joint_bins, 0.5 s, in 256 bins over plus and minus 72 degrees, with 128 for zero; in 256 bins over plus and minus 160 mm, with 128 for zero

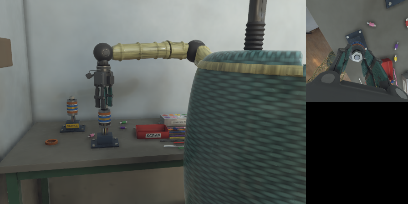R joints 118 44 72 107 110 86 -128, 705 -165 201, 0 0 -100, 11 -99 0, 40. Torso joints 608. Base. Camera -58 634 433, 52 -83 -20, -85 -53 3

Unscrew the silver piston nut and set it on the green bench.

136 126 118 128 132 122 218 90 128 128 128 128
